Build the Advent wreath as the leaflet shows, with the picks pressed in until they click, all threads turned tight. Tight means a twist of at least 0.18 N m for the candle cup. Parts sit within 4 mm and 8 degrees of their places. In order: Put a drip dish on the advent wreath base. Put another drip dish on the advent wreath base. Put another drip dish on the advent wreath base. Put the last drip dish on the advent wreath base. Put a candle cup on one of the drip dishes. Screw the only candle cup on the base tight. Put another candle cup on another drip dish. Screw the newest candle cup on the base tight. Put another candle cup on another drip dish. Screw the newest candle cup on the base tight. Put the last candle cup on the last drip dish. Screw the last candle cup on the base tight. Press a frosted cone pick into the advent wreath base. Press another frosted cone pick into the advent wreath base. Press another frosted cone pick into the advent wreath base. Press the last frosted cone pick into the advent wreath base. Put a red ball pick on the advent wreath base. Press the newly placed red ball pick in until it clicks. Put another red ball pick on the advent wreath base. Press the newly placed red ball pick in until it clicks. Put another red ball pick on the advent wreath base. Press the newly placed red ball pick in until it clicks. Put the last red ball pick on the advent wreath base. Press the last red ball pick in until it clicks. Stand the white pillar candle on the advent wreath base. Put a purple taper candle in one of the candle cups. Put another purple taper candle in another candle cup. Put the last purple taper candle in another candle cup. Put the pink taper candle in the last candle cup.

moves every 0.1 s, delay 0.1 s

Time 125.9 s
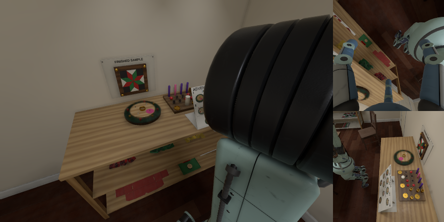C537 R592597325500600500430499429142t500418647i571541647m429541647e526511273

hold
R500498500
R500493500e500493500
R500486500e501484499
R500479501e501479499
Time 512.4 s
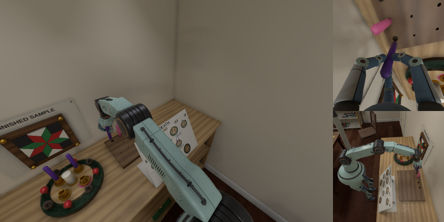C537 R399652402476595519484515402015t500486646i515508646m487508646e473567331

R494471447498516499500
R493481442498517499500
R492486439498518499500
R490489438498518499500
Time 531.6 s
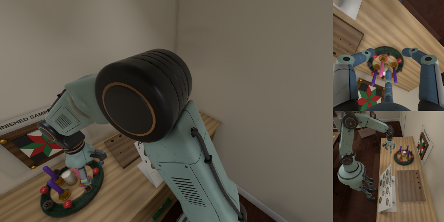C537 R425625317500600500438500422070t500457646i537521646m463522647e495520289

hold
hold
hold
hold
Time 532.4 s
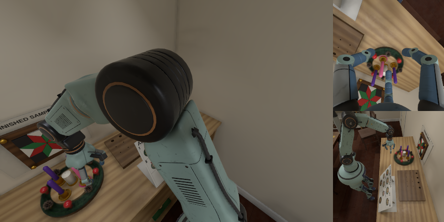C537 R425625317500600500438500422070t500457646i537521646m463522647e496520289

hold
hold
hold
hold
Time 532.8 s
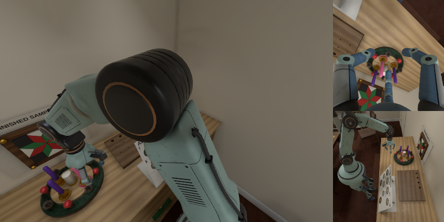C537 R425625317500600500438500422070t500457646i537521646m463522647e496520289

done
